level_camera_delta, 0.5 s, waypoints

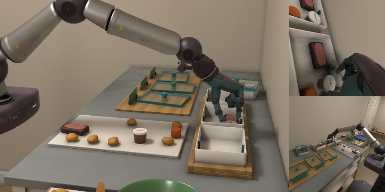R 257 399 1095, 17 94 -30, 90 -2 43, 28, tips 15 17 124, 15 77 125, 6 44 73, -10 41 64, -22 40 58. Base. Camera 1322, 0 30 96, 100 0 0

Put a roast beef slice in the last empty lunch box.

R485481502497503502524t500481500i500519500m500500500r500499502l501499502 B500500500
